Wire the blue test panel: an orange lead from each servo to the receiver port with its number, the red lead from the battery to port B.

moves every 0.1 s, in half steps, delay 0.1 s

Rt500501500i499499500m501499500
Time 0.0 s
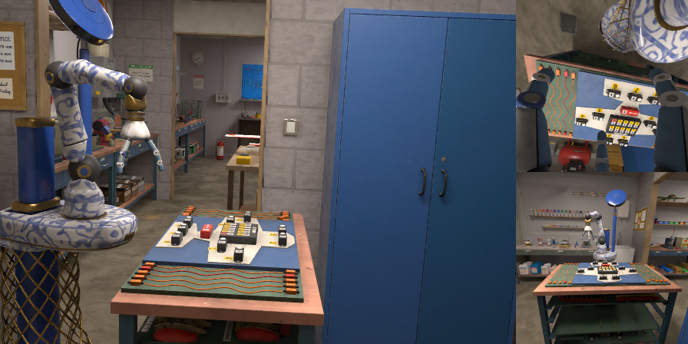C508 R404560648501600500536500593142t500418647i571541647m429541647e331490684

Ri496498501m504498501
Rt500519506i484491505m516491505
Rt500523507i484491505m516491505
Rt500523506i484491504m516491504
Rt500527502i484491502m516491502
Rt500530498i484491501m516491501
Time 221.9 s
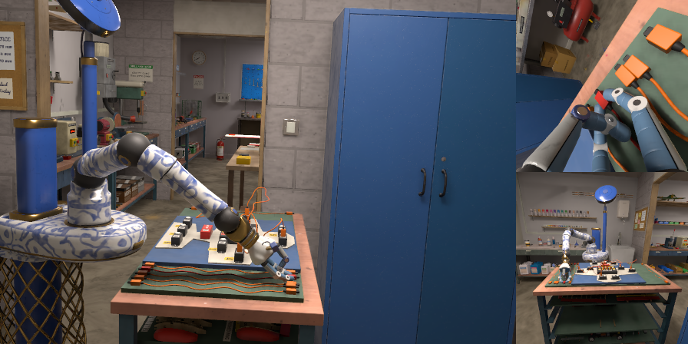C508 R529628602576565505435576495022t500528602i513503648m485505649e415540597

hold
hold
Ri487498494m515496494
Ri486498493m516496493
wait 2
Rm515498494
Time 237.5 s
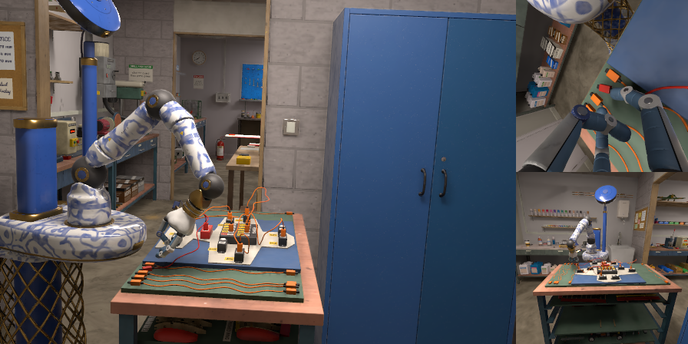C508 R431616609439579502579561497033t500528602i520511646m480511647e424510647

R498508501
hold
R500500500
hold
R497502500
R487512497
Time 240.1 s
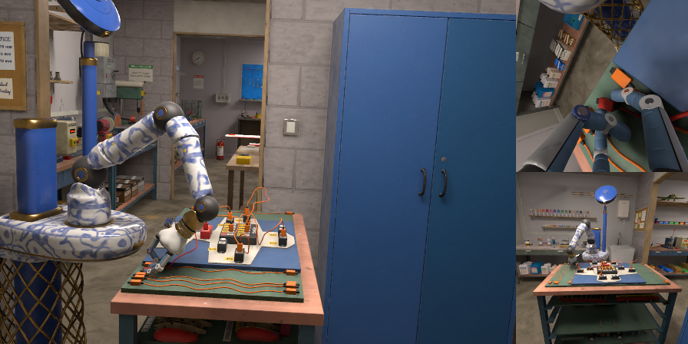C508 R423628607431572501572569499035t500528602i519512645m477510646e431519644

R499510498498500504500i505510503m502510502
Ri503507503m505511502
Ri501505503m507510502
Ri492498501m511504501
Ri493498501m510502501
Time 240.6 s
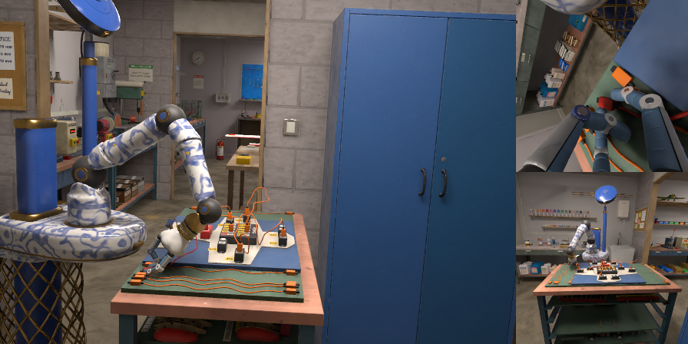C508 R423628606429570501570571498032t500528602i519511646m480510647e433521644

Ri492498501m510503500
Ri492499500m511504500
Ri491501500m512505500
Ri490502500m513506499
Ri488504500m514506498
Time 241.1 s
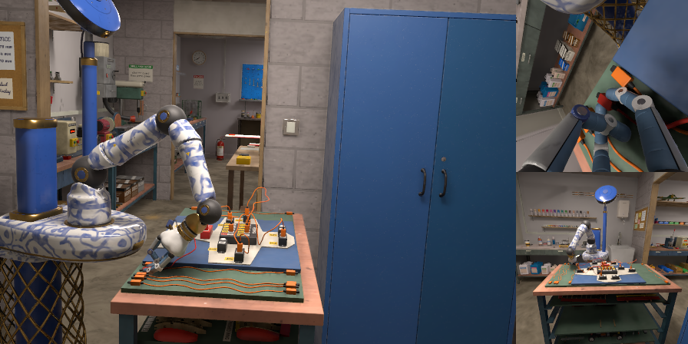C508 R423628606429570500570571498024t500528602i516506648m487506649e433522644

Ri486505498m514506497
hold
hold
R496504501
R496498501
R497482500
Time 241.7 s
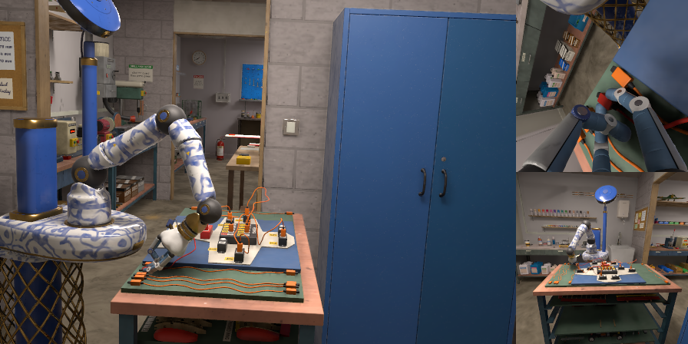C508 R423627606429570500570571498024t500528602i514508650m486507650e432521644

R500464503502498499500i487503497m515503495
R506444508509496498500
R514430514516494495500
R526422525525488490500
R536422541536482487500
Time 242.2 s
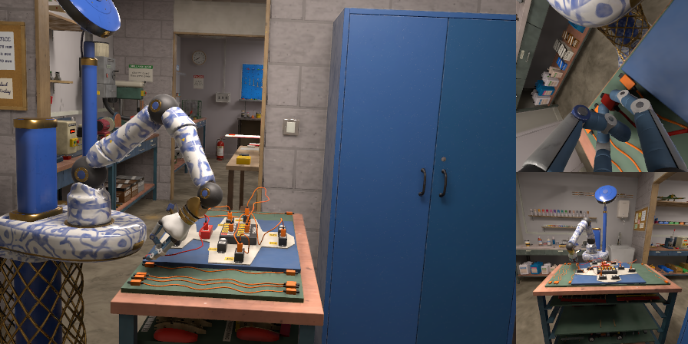C508 R425615609431573503573568507028t500528602i515514651m486511651e427513645

R549428558545478482500
R562436571551474477500
R574446582553470473500
R577452589554468472500
R580458592555468469500e494494502
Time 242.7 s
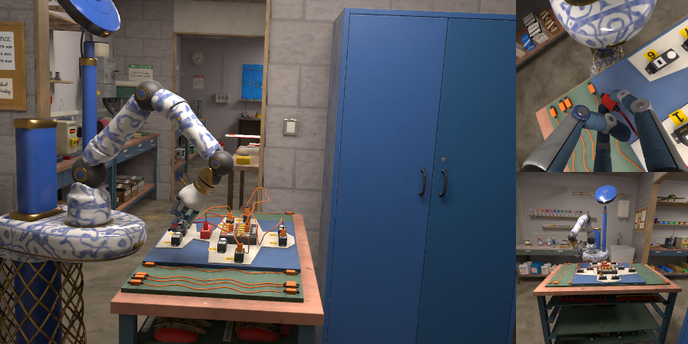C508 R443596629445581522576537553028t500528602i515514651m486511651e415503645

R581462591552468466500e500498503
R581466591549468463500
R581470594550468460500
R581476594549468458500
R580484592544468456500
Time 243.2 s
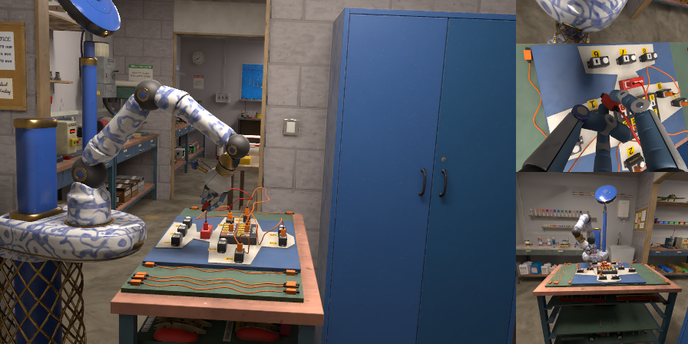C508 R465588654463582544558483580028t500528602i515514651m486511651e417503645

R572502583542470456500
R562520571539474456500
R548544553533478461500
R536562538525482467500
R522576524517488476500
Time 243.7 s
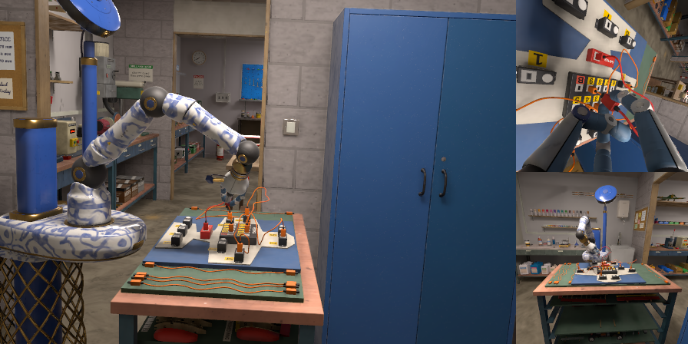C508 R480595671478576561525444579028t500528602i515514651m486511651e422510641

R512582511510494484500
R503572503507498492500e524530491
R500556500502500496500
R500536500500500497500
R500522500
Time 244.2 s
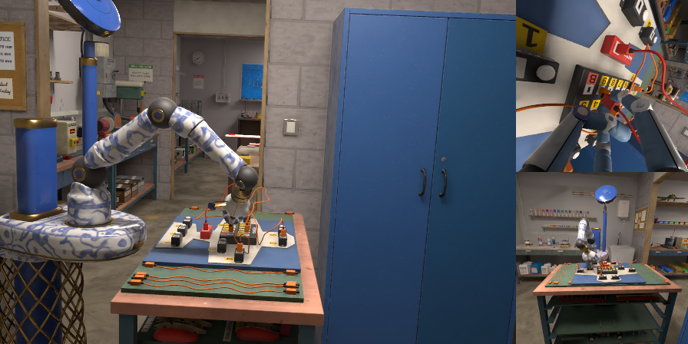C508 R482610673481575564518439577028t500528602i515514651m486511651e427516639

R500510500
R500504500
hold
hold
hold
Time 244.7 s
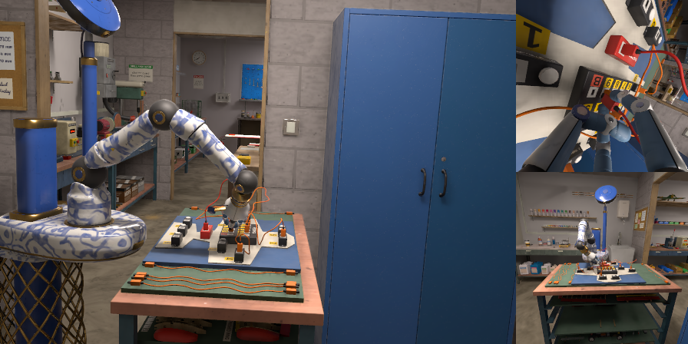C508 R482612673481575564517438577028t500528602i515514651m486511651e428517638

hold
hold
hold
hold
hold
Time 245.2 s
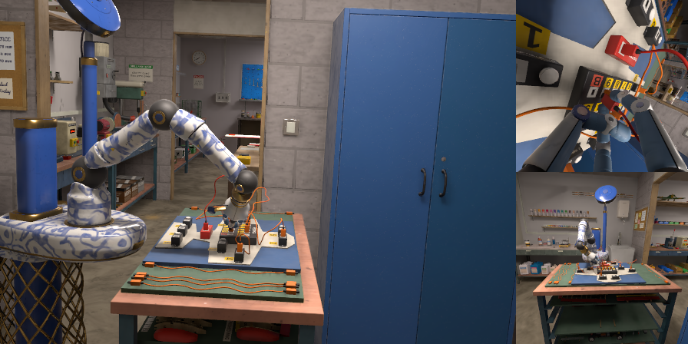C508 R482612673481575564517438577028t500528602i515514651m486511651e428517639

hold
hold
hold
hold
hold
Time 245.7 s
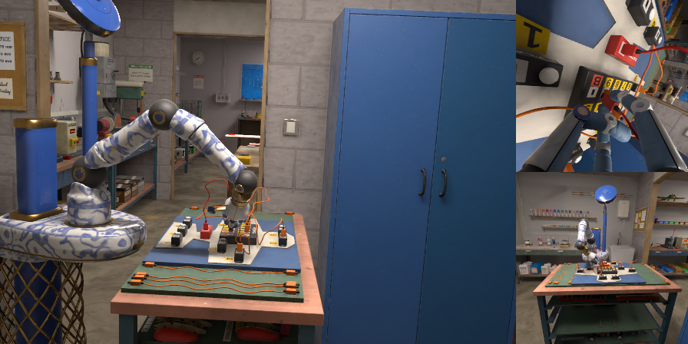C508 R482612673481575564517438577028t500528602i515514651m486511651e428517639

hold
hold
hold
hold
hold
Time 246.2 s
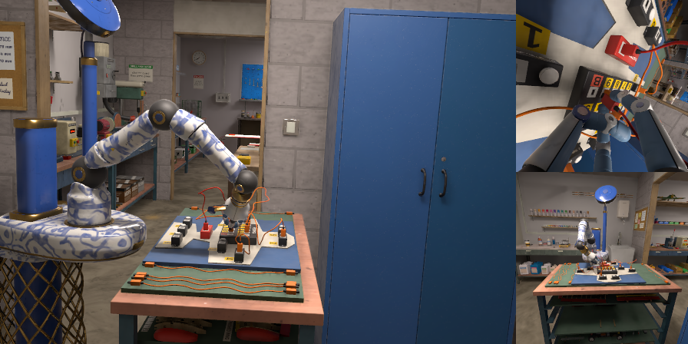C508 R482612673481575564517438577028t500528602i515514651m486511651e428517639

hold
R501500494491490495500
R501500492482480491500
R502500493481480492500
R502502493485484494500
R502502496492490496500
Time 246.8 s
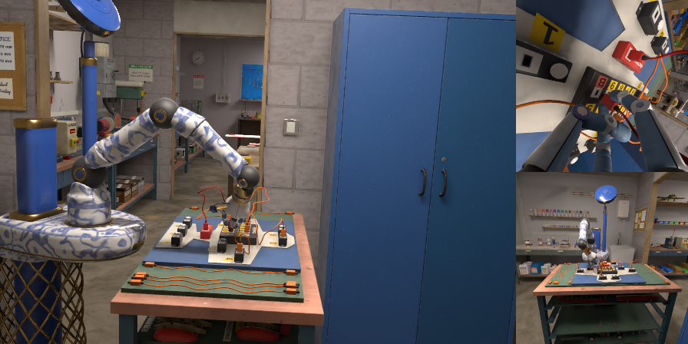C508 R482613671479581555506445584028t500528602i515514651m486511651e428516642

hold
hold
hold
R500504500497496500500
R502506499496492501500
R503508500
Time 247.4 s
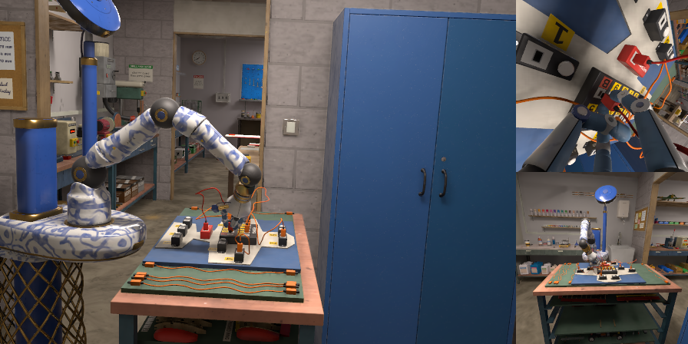C508 R482613671477584550501449586028t500528602i515514651m486511651e429516643

R501510502
R500512500
R499514498500498500500i487498496m514500495
R499514498i486499496m514501496
R500516500i486500496m513501496
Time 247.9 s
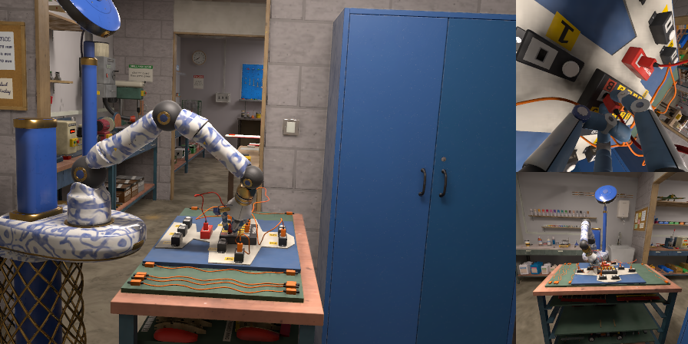C508 R483616670475584548498450587029t500528602i515515652m488512651e431519644

R500516500i485499496m513502497
R499516498i484498496m512501497
R498516501m510499497
R498512504
R498504504i482498495m508494497
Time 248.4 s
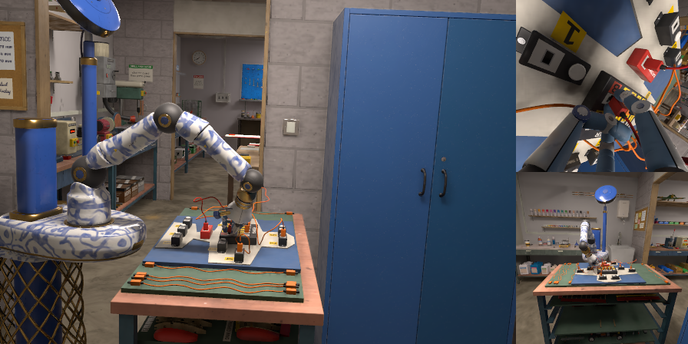C508 R483618670476584549498449586036t500528602i519521654m492520651e432520643

R497500503i483499496m507493497
R497500503i484501496m508494497
Ri485502497
Ri486502497m509496497
Ri486500497m510497497
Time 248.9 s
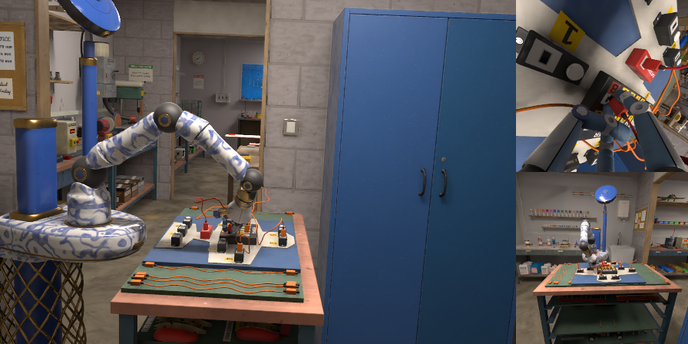C508 R483618670475584548498450586036t500528602i517524655m490518651e431520643

Ri486498497m510500497
hold
hold
hold
R498498501
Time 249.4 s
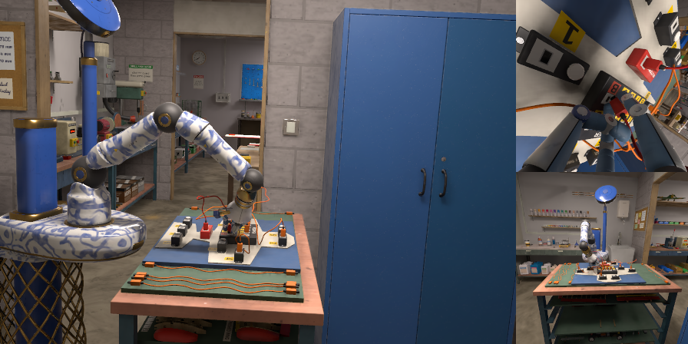C508 R483618670475584548498450587039t500528602i518527655m491519651e431520643

R498492501
R501488502
R500488500i486498497m511501497
R500492500i486500497m512503496
Ri486501497m513503496
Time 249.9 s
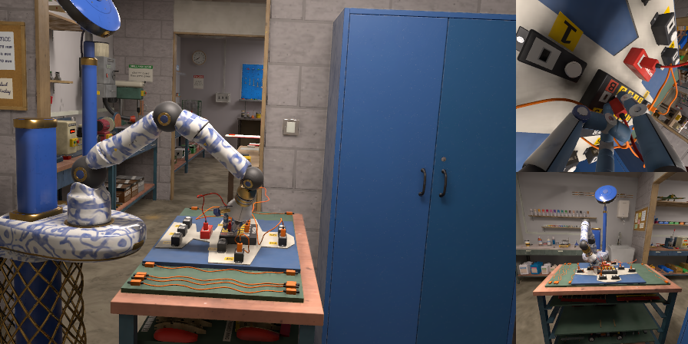C508 R483616670475584548498450587039t500528602i517528656m490519652e431518643

Rm513503496
Ri487496497m512503496
Ri488494498m511504497
hold
R500496500
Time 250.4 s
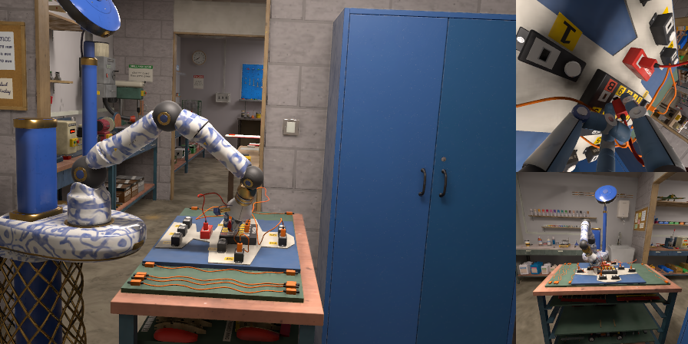C508 R483616670475584548498450587043t500528602i517533655m492521652e431518644

R500490500
R500476500
R500462500
R500444500497502503500
R499428498494504505500
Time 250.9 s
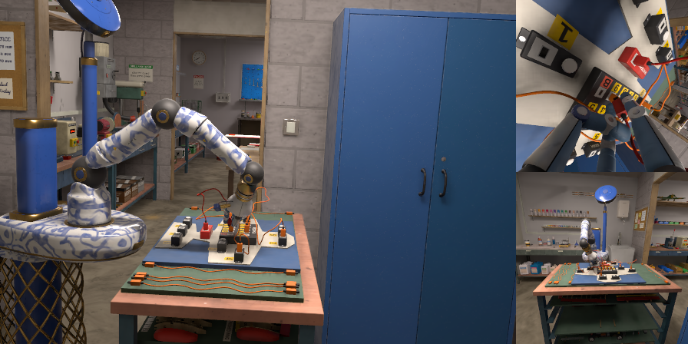C508 R483610670475584548499450587044t500528602i518533656m492523653e428515644

R496416498487506513500
R491414495481508521500
R484422490473512527500
R472434481464516532500
R459454471456518538500
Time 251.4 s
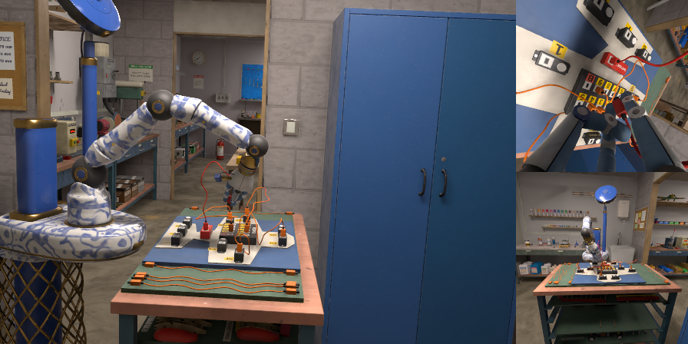C508 R480589668465587535513467593044t500528602i518533656m492523653e424509651

R448474465452520539500e503500539
R439488459446520538500
R429496454445520537500
R429504450442520534500
R429512450441518532500
